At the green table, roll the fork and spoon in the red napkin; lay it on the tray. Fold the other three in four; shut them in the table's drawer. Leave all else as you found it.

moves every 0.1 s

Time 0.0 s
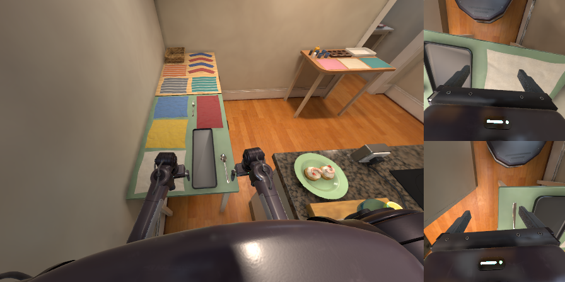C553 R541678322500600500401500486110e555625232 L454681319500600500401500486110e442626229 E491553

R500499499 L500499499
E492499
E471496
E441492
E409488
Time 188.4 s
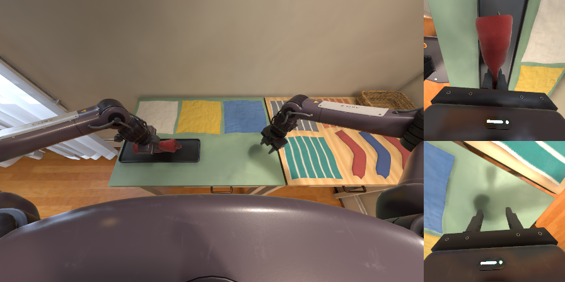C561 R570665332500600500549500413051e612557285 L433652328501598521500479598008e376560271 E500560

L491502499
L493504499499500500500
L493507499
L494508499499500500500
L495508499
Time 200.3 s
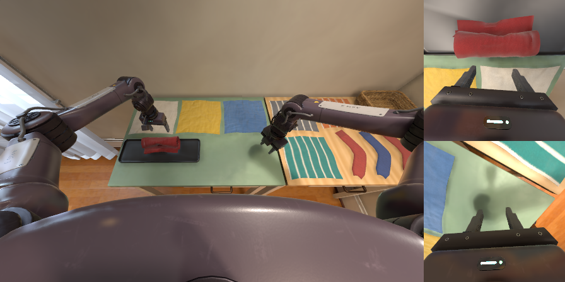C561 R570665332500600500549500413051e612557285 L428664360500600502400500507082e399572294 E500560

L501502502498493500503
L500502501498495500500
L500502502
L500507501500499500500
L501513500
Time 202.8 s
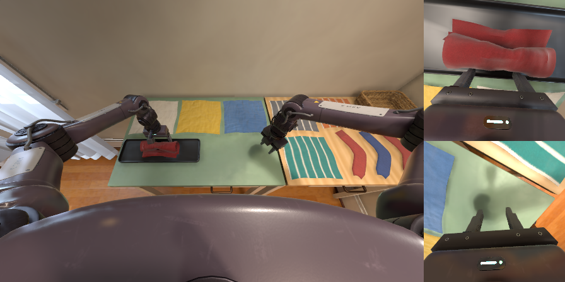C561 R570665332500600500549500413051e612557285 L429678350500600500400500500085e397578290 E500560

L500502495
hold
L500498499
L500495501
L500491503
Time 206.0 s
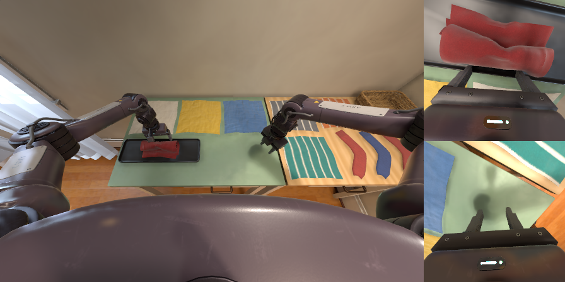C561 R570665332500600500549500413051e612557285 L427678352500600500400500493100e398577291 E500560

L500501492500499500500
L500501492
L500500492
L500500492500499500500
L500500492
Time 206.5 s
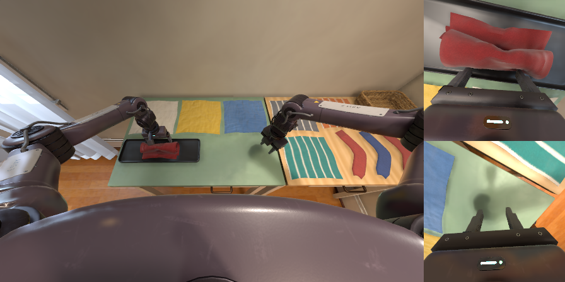C561 R570665332500600500549500413051e612557285 L427679348500600500400500492100e395578289 E500560

L500500492
L500500492
L500500491
L500500491500499500500
L500500492
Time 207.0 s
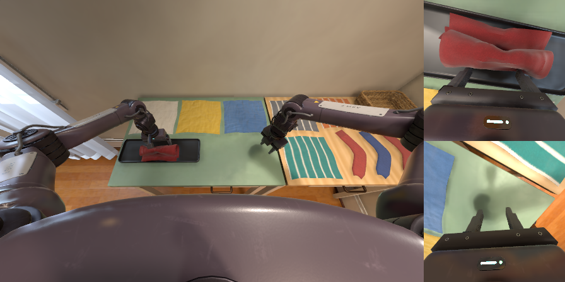C561 R570665332500600500549500413051e612557285 L427679344500600500400500491100e393578286 E500560

L500500492
L500500492
L500500493
L500500494
L500500496500499500500
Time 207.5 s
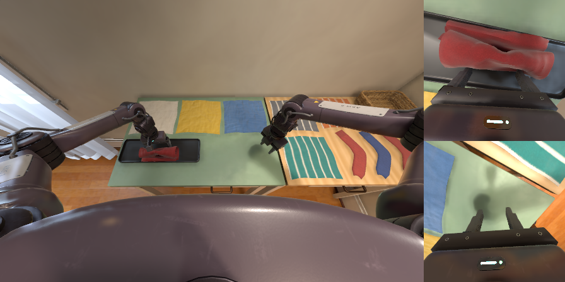C561 R570665332500600500549500413051e612557285 L427679341500600500400500491100e391578284 E500560

L500500497
hold
hold
hold
L500500498
L500500497
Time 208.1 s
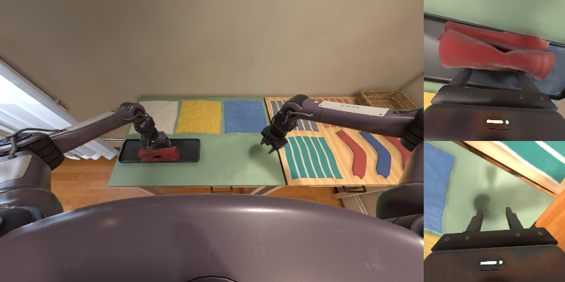C561 R570665332500600500549500413051e612557285 L427679340500600500401500490100e391578284 E500560

L500500495
L500500494
L500500494
L500500494
L500500494
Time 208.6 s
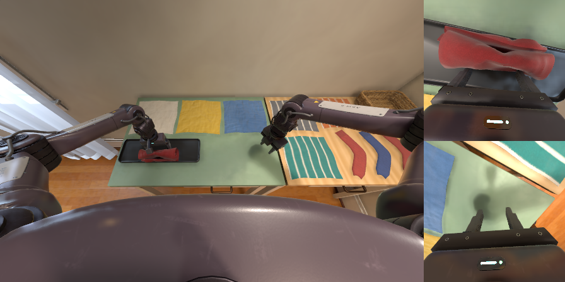C561 R570665332500600500550500413051e612557285 L427679338500600500401500490100e390578283 E500560

L500500494
L500500495
L500500496
hold
hold
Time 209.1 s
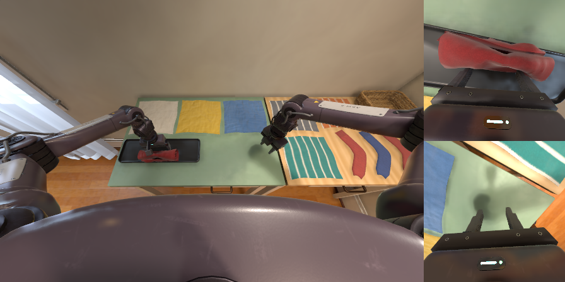C561 R570665332500600500549500413051e612557285 L427679336500600500401500490100e389578282 E500560

hold
L500500500
L500499503
L500498506
L500497508
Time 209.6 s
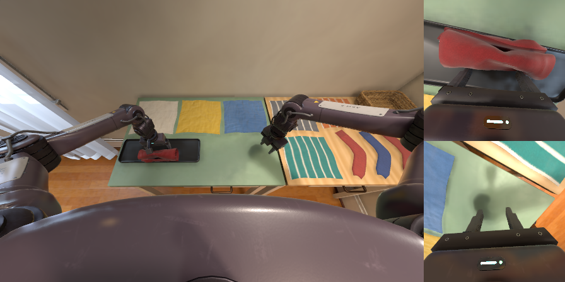C561 R570665332500600500549500413051e612557285 L427679338500600499401500490100e390578283 E500560

L500496509
L501494510
L500491510501501500500
L500488510
L500484510500501500500
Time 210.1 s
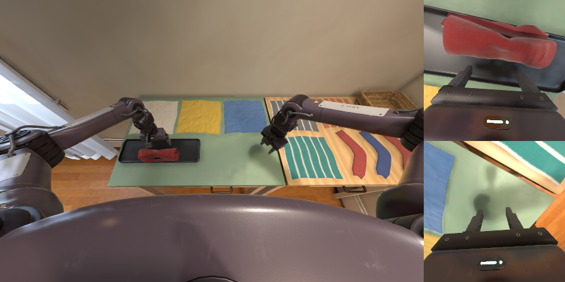C561 R570665332500600500550500413051e612557285 L427675344500600500400500491100e391577285 E500560

L500480511500502500500
L500479510500503500500
L500480508
L500484506500501500500
L500489504500501500500e503493506
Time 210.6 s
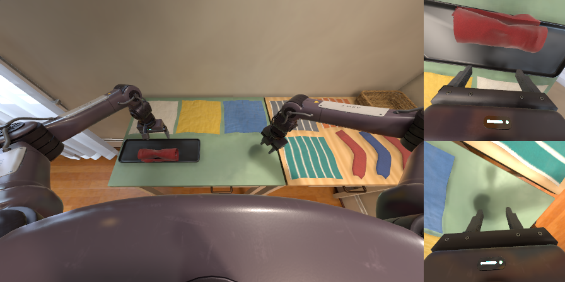C561 R570665332500600500549500413051e612557285 L427665349500600500400500494100e392573288 E500560

L500494501500501500500
hold
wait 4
L499500498
hold
hold
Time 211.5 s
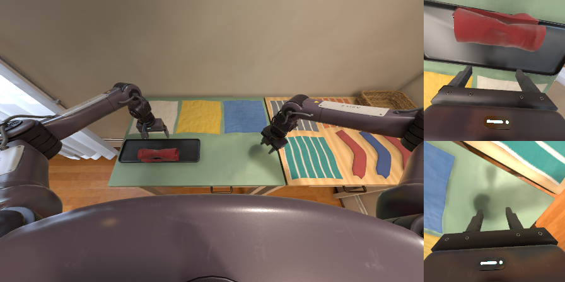C561 R570665332500600500549500413051e612557285 L427664349500600500400500495100e392572289 E500560

hold
B503496500
B509486501
B516472502
R504502501500500501500 B521462502
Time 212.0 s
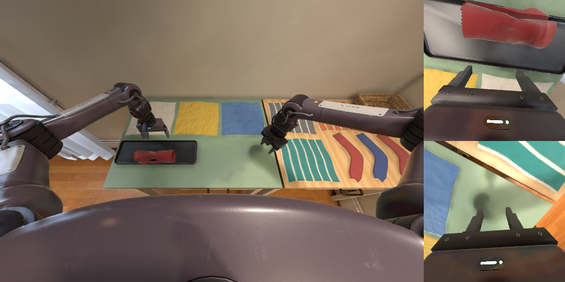C560 R571665333501600500550500413051e612557285 L429664350501600500400501495100e393572289 E500560

B522460501
B519465501
B512477501
hold
hold
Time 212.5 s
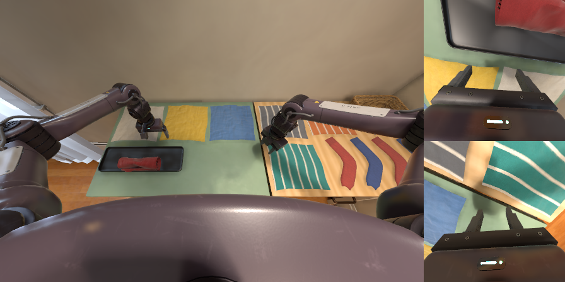C561 R568665331499600500550500413051e610557283 L425664348500600500400499495100e389572287 E500560

hold
hold
hold
hold
hold
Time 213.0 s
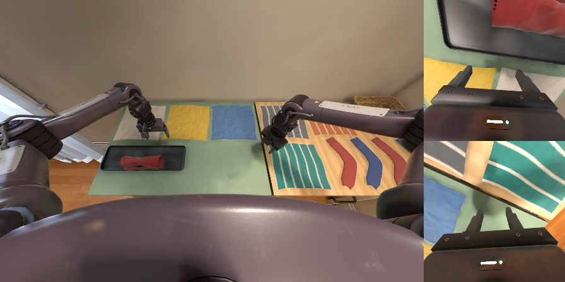C561 R570665332500600500549500413051e611557284 L427664349500600500400500495100e392572288 E500560

hold
hold
hold
R500500500500500500497 L501499499500501500495
R500500501500501500500 L504499500500502500490
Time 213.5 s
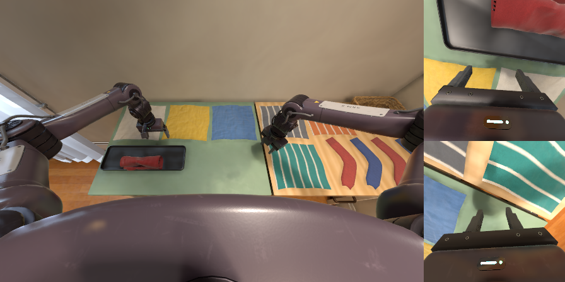C561 R570665332500600500549500413051e612557285 L428664349500600500400500496100e392572289 E500560

R499500502500502500500 L506500500500504500500
R498500503500502500500 L507500499500506500485
R497500503500503500500 L510499499500508500500
R497499504500504500497 L512499500500510500495
R498500506500504500500 L514500500500511500500
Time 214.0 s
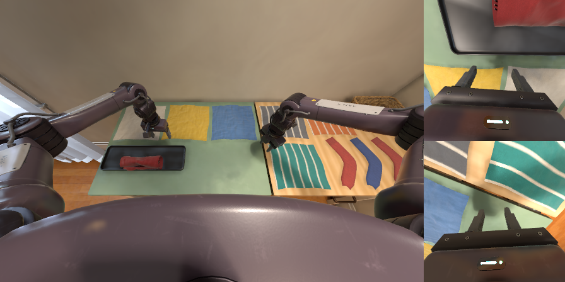C561 R569665335500600500545500411045e611558286 L432664350500600500400500509080e395572291 E500560

R497501507500504500500 L516500500500513500495
R496501507500505500500 L518500501500514500500
R496500508500506500500 L519500501501515500495
R495500508500506500500 L521500500501516500500
R495501509500506500496 L522501500500516500495
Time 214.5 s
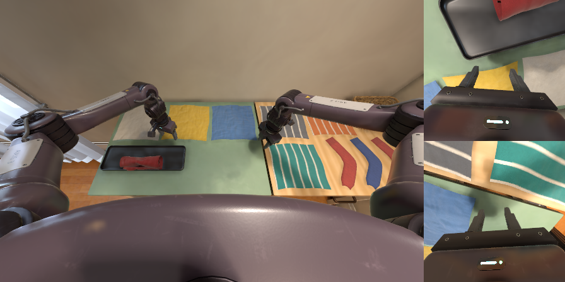C561 R566666340500600499534499406045e607559290 L443665350500600500408500539065e400573294 E500560

R496501509500506500500 L523501501500517500500
R495501509501506500495 L524501501500518500495
R495501509501506500500 L525501501500518500500
R495501509500506500500 L525500501500518500495
R496501509500507499500 L525500502500518500500
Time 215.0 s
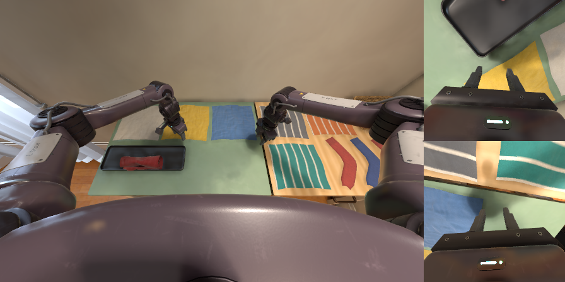C561 R564667346500600499523500403040e603561293 L457666352500600500427500568055e408573300 E500560

R495502509500506499500 L526501501500518500495
R496502508500506500500 L526502501500517500500e523497511
R496502507500506500496 L526502501500517500495
R496502507500505500500 L525501501500516500500
R496502507500505500495 L525502501500515500495
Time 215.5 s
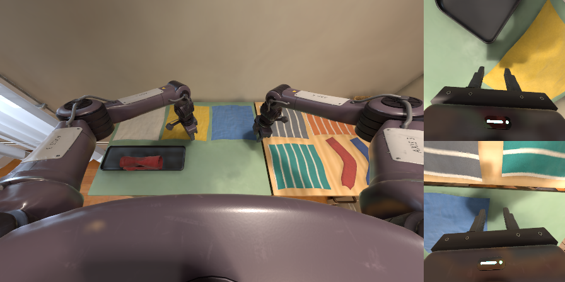C561 R562669351500600499512499401035e598563296 L472667353500600499453500588040e420572305 E500560

R496502506501504500500 L525501502501515499500
R496503504501504500500 L525502501501514499497
R497504503500504500500 L526505501500513500500
R497506503500504500500 L529508502500513500500
R497509504501503500500 L533511503501514500500
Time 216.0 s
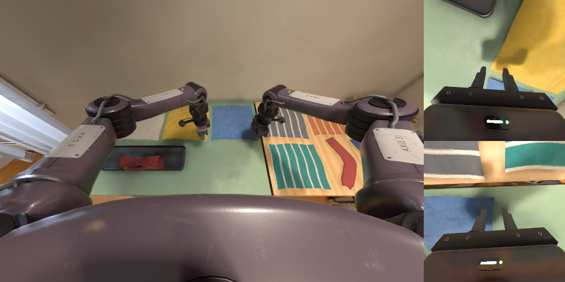C561 R560672354500600500504500400035e594566298 L487671354500600500478500598037e435573308 E500560

R498511504501503500496 L535515503501514500495
R497512503501503500500 L533516503501513500500
R497511502501503500495 L529515503501512500500
R498508501501502499500 L522511501501509500500
R498505500 L514506500502505500500
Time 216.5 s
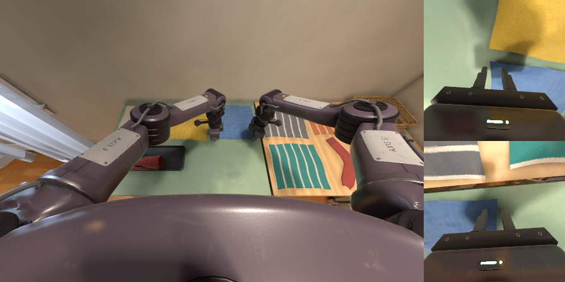C561 R559678355500600501499501400030e590569299 L504679356500600501500499600032e459576305 E500560

R498501499500501500500 L505502499501502500500
L500500498500501500497
R499499499
hold
hold
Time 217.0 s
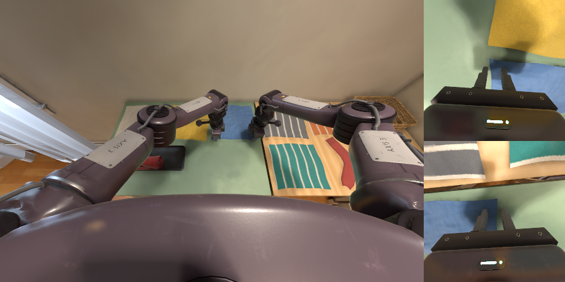C561 R559679356500600501499501400030e589570299 L505679357500600501501499600029e463577304 E500560

hold
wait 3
L497497496
R499498498
R499498498 L497498497
hold
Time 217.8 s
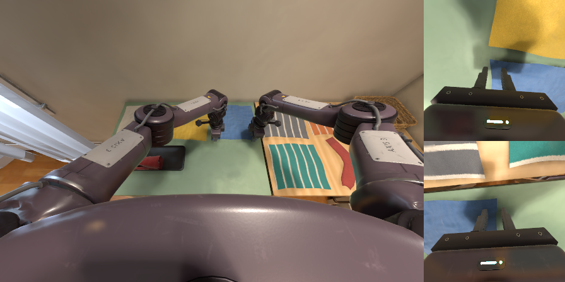C561 R559679355500600501499501400030e590570299 L504679356500600501501499600029e461577304 E500560

hold
R500501499 L498501497
R500503499 L498503497
R499506499 L498505498
R498507499 L498506498
R499506499 L498505498
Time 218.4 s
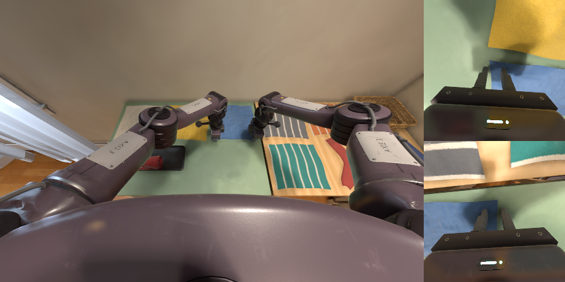C561 R559681356500600501499501400030e588571300 L504682357500600501501499600029e464578303 E500560

R500504499501500500494 L498504497501500500495
R499501500 L498501498
R499501501 L498500499
hold
hold
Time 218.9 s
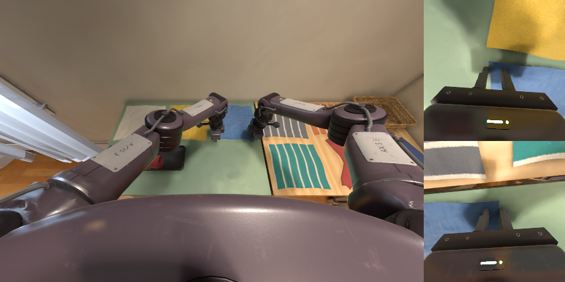C561 R559682357500600502499502400024e587572300 L505683358500600502501498600024e467579302 E500560

L498501497e510505494
Le508506494
L497501495499500500500e500505497
Le495506499
hold
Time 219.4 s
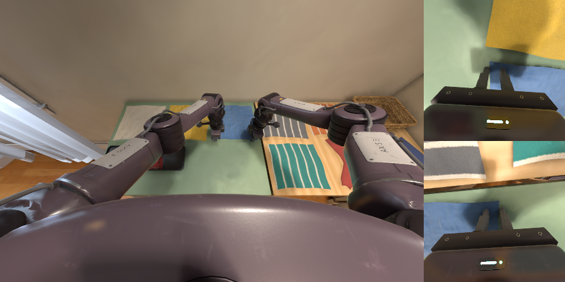C561 R559682357500600502499502400024e587572300 L505683358500600502501498600025e467581301 E500560

Le492507499
Le489509499
Le491509498
Le493510497
Le494510496
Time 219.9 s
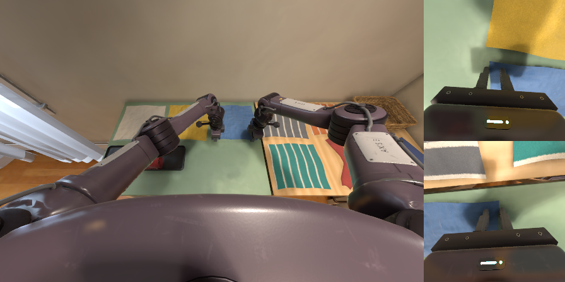C561 R559682357500600502499502400024e588572300 L505683358500600502501498600025e461586300 E500560

Le494511495
L498501497e495512493
R500501499500500500495 L498501498500500500494e497509494
R500501500 L498501499e502502498
R500501501499500500490 L498501500499500500490
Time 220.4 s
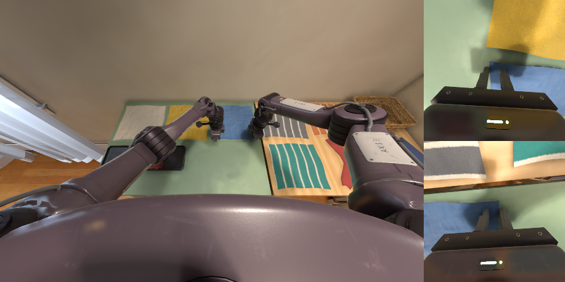C561 R559682357500600502499502400024e588572300 L505683358500600502501498600024e458592298 E500560

R499501502499500500490 L498501501499499500490
R499501503500500500490 L497501502500499500493
R500501502500500499493 L497501502
R500501502500500499493 L497501501500500500495
R500501502500500500493 L497501502
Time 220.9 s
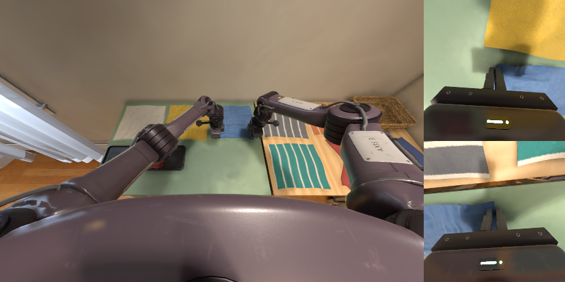C560 R559682359500600501499501400007e585573302 L505682359500600501501499600002e460590299 E500560

R500501502 L497501502
hold
R500499498 L498499499
R500494496 L498495496
R500488494500500500495 L498488493500500500500
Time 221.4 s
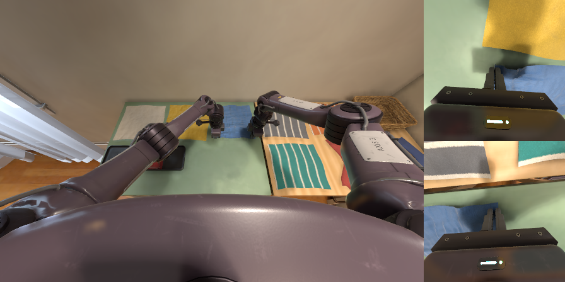C561 R559682358500600501499501400006e586572301 L505682359500600501501499600002e460589298 E500560

R499482491499500500500e507488500 L498481490
R499481490 L498480490499500500500
R499488494 L498489493
hold
L499499499
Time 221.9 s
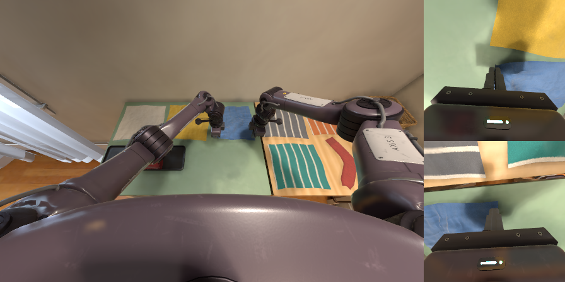C561 R559675356500600500499500400000e590568300 L504676356499600500501500600002e456592298 E500560

hold
hold
hold
R499499499501500500515
R499500500501500500529
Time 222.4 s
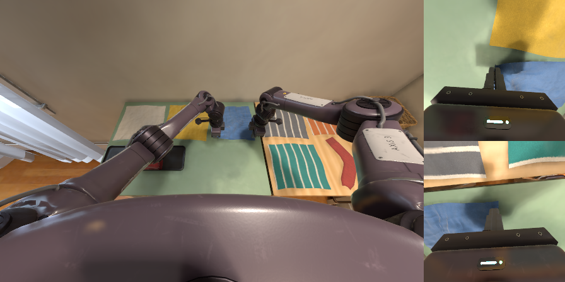C561 R559676356500600500499500400000e590568300 L504676356499600500501500600002e456591298 E500560

R499502500501500500500
R498503500502500500540
R499504500502500500540
R499504499501500500540
R499505498500499499540
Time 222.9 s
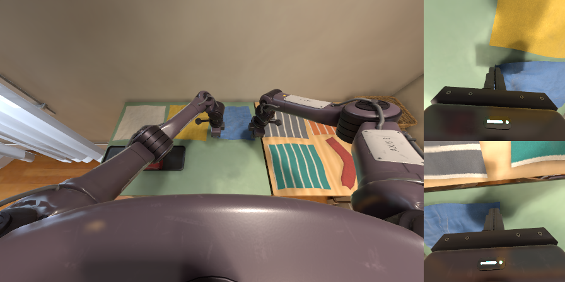C561 R558678356500600503499503400007e590569299 L504676356499600500501500600002e456591298 E500560

R499506499500499499537
R499508499
R499508499
R499506499
R499504498
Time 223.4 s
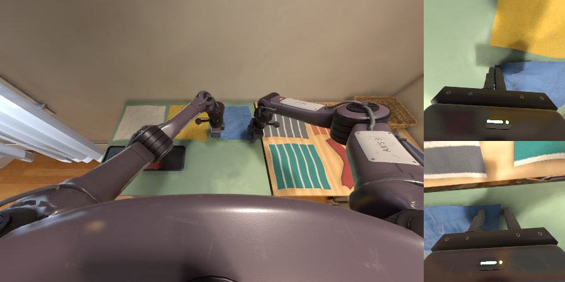C561 R558682357500600503500503400044e588571300 L504676356499600500501500600002e456591298 E500560

hold
hold
hold
R499500500500500500495
R499500501500500500490
R499500502
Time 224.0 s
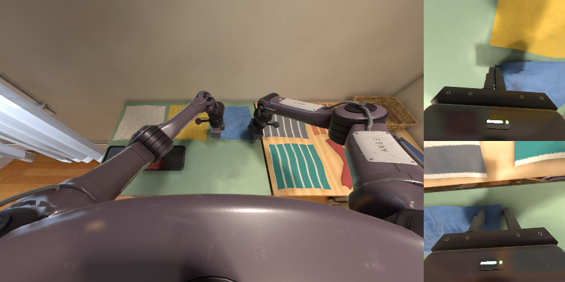C561 R558683357500600502499502400045e587572300 L504676356499600500501500600002e456591298 E500560

R499500502501500500485
R499500501
R499500501500501500495
R499500502
R499500502500500500495
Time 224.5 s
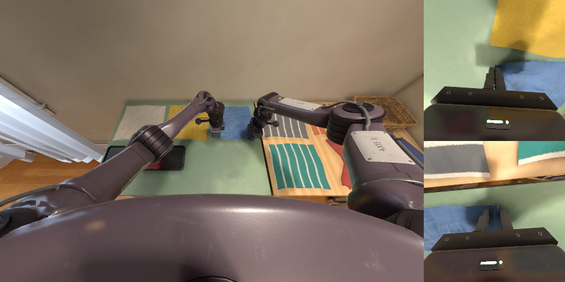C561 R558683359500600503499503400024e586572301 L504676356499600500501500600002e456591298 E500560

R500500502
R500500501
hold
hold
R499500499498500500500
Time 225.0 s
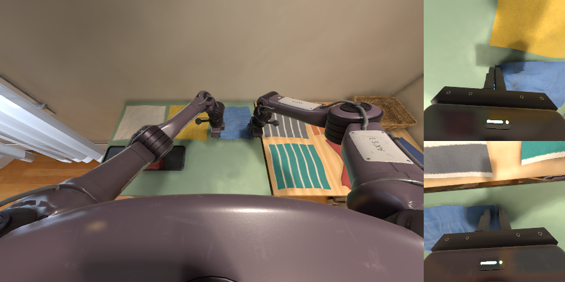C561 R558682360500600503499503400019e585572301 L504676356499600500501500600002e456591298 E500560

R499500499497500500496
R499500500498500500500
R500501501499500500491
R500501501
R499501500500500500497
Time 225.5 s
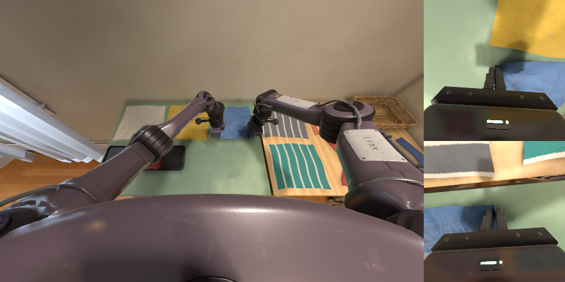C561 R559682361500600500499500400010e582572302 L504676356499600500501500600002e456591298 E500560

hold
R500501500
R500501501
R500501501
hold
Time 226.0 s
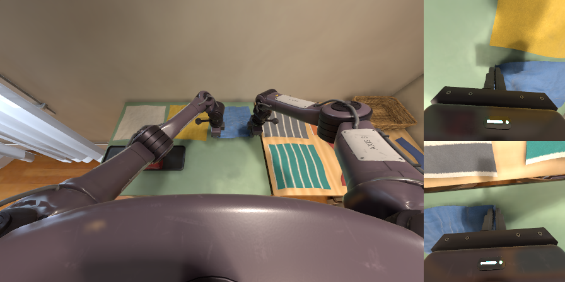C561 R559682362500600500499500400005e581573303 L504676356499600500501500600002e456591298 E500560

R499500498
R499497496
R500493495500500500495
R500487493
R499484490
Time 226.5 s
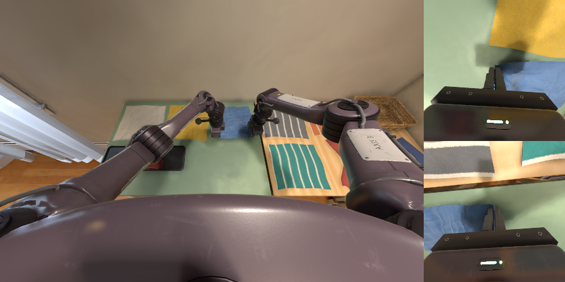C561 R558680360500600500499500400004e584571301 L504676356499600500501500600002e456591297 E500560

R499486491
R500490494
R499494496
hold
hold
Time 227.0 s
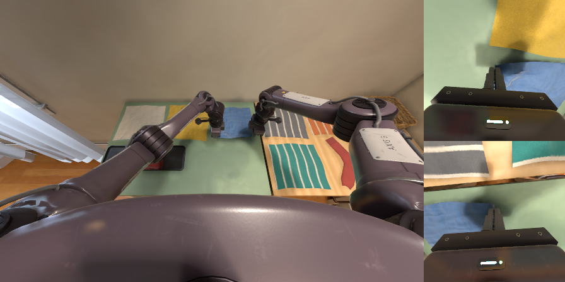C561 R558675358500600500499500400002e589568300 L504676356499600500501500600002e456591298 E500560

hold
hold
hold
Le504494503
Le505488507
Le506484509
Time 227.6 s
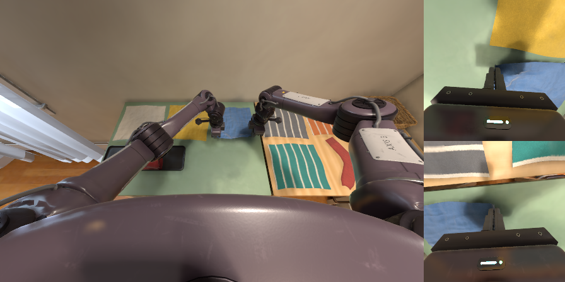C561 R558676358500600500499500400002e589568300 L504676356499600500501500600002e456590299 E500560

Le507484508
Le508485507
L499498498e509486506
Le509486505
Le509487504
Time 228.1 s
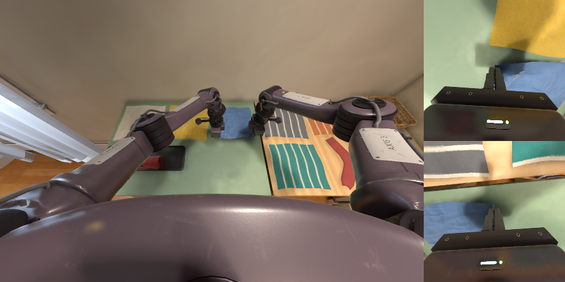C561 R558676358500600500499500400002e588568300 L504676356499600500501500600002e458583302 E500560

Le509488504
Le509489503
Le508490502
Le508490502
Le507491501
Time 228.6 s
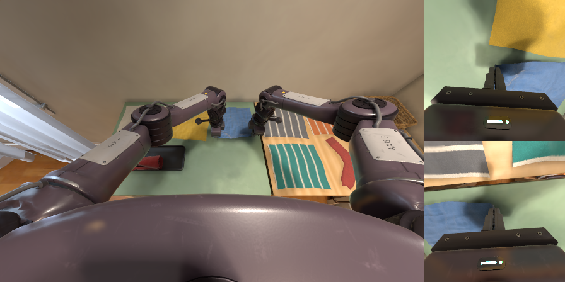C561 R558675358500600500499500400002e589568300 L504676356499600500501500600002e460577305 E500560

Le507491502
Le506490502
Le506491501
R500497495 L498497495
R499495490 L498495491e494493504
